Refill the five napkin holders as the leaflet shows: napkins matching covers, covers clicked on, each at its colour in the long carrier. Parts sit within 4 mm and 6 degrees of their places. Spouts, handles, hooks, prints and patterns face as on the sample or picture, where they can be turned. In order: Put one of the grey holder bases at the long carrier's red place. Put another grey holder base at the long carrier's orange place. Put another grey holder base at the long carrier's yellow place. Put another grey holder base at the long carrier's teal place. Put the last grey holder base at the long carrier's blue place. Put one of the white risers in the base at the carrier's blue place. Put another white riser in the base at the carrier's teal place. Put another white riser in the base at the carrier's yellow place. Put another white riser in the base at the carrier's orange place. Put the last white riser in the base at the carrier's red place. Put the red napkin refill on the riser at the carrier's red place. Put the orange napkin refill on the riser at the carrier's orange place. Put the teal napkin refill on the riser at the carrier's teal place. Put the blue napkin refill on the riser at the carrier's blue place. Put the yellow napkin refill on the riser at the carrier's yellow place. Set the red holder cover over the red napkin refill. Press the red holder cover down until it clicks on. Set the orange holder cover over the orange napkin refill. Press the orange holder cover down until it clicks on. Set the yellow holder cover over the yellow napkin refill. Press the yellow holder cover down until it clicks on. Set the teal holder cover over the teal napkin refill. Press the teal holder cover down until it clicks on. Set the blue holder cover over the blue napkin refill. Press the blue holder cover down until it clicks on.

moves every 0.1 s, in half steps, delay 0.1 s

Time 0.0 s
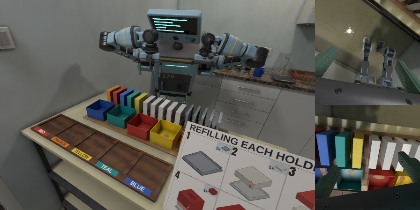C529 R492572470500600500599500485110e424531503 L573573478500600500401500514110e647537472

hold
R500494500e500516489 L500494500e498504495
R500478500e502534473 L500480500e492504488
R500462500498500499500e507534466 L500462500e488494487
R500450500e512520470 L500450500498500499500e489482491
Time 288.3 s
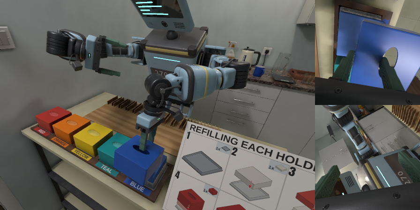C529 R468535399594526519470594516110e421536464 L496598348490599487452484414047e573539385

L502504501
hold
hold
hold
Le497488501
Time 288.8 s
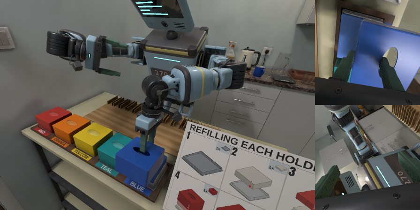C529 R468536399594526519470594516110e421537464 L497599348493599487454486413047e571539386

Le495476502
L498498499e494472504
Le491470505
Le489466506
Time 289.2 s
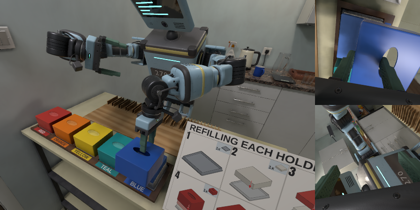C529 R468536399594526519470594517110e421537464 L497600348493599488454486413047e570535386

Le488464508
hold
hold
hold
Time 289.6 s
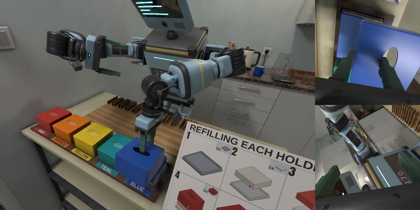C529 R468535399594526519470594516110e421536464 L497599348493599488454486413047e568529388

hold
hold
L508498512503500497500
L516498524509502493500
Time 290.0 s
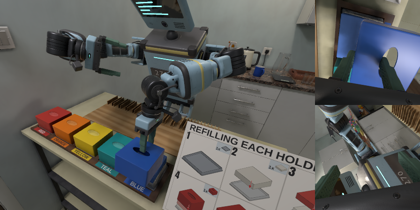C529 R468536399594526519470594516110e421537464 L497599349494599488453486413047e568529388

L524498538515502491500
L528500544517502490500e513490499
L522500531514502493500
L513502516508500497500
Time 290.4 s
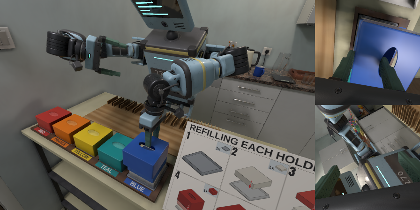C529 R468536399594526519470594516110e421537464 L502599356500600498452498412047e570528388

L504508506
L501518503
L498522499
L498522499
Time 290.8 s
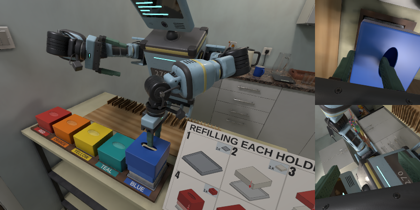C529 R468535399594526519470594516110e421537464 L503602358501600501452501412047e571529387

L500518500
L500514500
L500508500
L500504500
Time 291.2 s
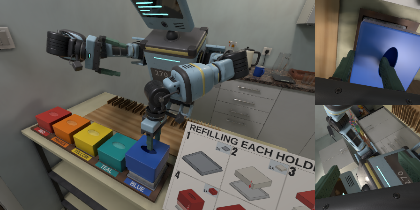C529 R468536399594526519470594516110e421537464 L503605358501600500452501412047e571531387

L503504499
L503506497
L505510498500498500500
L505512498
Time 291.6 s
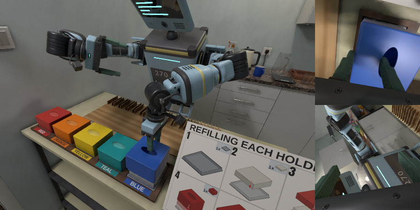C529 R468536399594526519470594516110e421537464 L503606357501600500452501412047e571532387

L504508500
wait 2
L501500498
hold
L500500500
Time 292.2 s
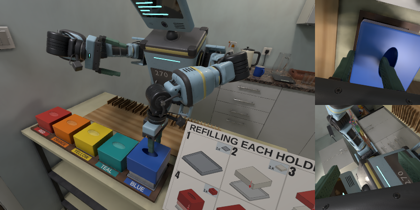C529 R468536399594526519470594516110e421537464 L504608357501600500453501412047e572532387

L499502502
L498510506496500499500
L494518509493500497500
L494522510491500496500
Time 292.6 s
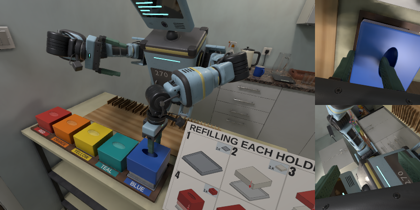C529 R468536399594526519470594516110e421537464 L504609358501600499453500412047e571533387

L494522510490500498500
L497520507e488494502
L499516502498498499500e493500501
L503508493
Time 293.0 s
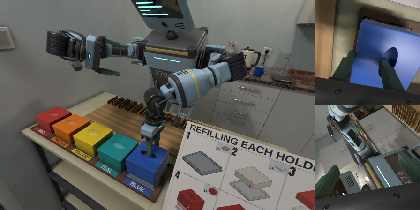C529 R468535399594526519470594516110e421537464 L503614360503600493453496412047e569532387

L505506487
L505506487507500503500
L504510489513500505500
L502508494509500504500
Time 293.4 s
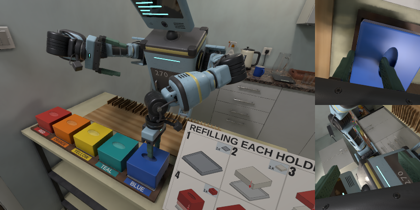C529 R468536399594526519470594516110e421537464 L504616357502600498453499412047e570534387

L500506500
L499504504
hold
hold
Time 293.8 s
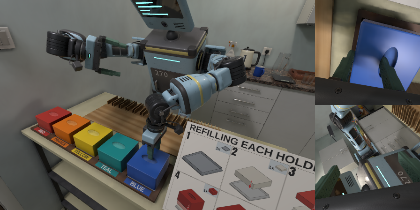C529 R468536399594526519470594516110e421537464 L504617357501600500453501412047e570537386

hold
L500498500500500500510
L500498500500500500505
hold
hold
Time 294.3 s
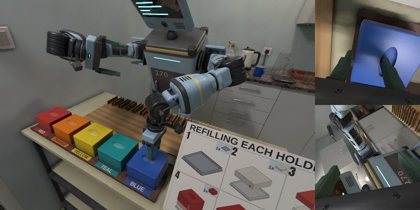C529 R468536399594526519470594516110e421537464 L504617357501600500453501412052e570536386

L499494497
L496484494
L488482482
L478492463
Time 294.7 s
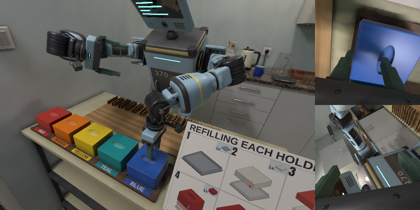C529 R468536399594526519470594516110e421537464 L503614356501600500453500412052e570536386

L477504461
L483510472499500502500
L493514486
L499516493
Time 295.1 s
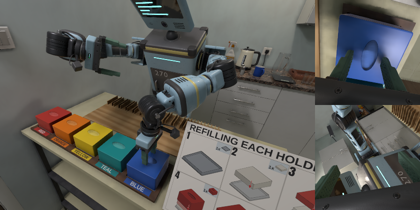C529 R468536399594526519470594516110e421537464 L499615349500600500453500412052e563540387

L499518497
L498518499
L500524500
L500530500e496508500
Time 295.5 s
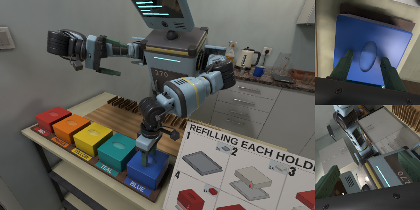C529 R468535399594526519470594516110e421537464 L499616349500600500453500412052e562541387

L500532500
hold
hold
hold
